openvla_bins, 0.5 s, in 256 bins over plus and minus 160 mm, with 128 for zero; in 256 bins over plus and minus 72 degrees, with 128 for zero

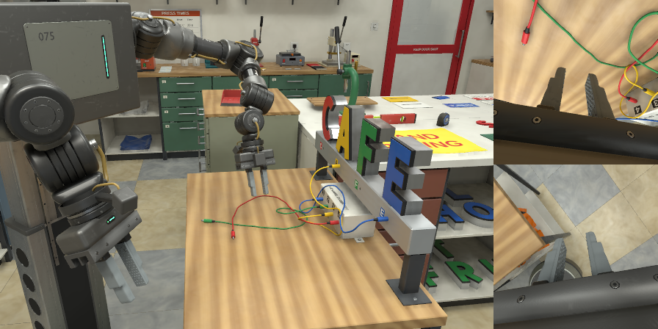R -168 178 578, 38 89 23, -31 36 -88, 28. L 39 80 1185, 15 99 2, 92 -15 36, 28. Base. Camera 637, 0 -93 -38

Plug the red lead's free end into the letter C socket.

128 128 128 128 128 128 66 77 173 112 128 154 138 66 128 128 128
